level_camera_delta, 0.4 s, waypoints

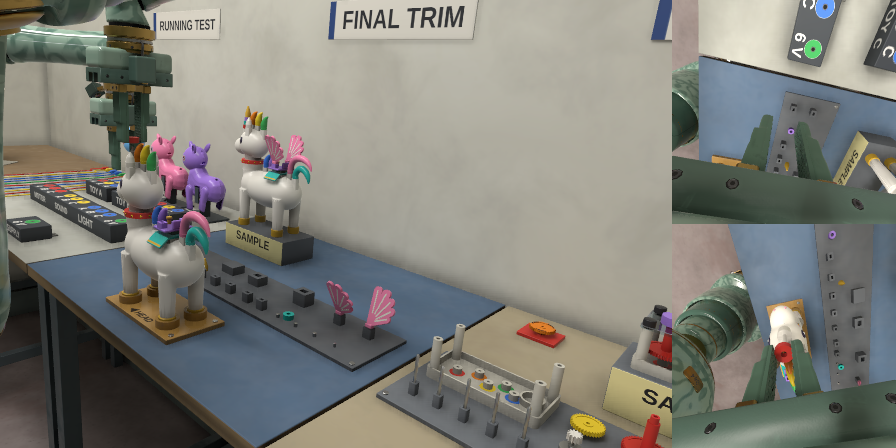R -303 92 787, 0 100 -1, 66 0 75, 18. L -400 173 1003, 0 100 0, 68 0 74, 25. Base. Camera 355, 2 25 97, 100 -8 0

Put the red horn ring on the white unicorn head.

R500506500500500500482 L500500500501500498500 B500500500
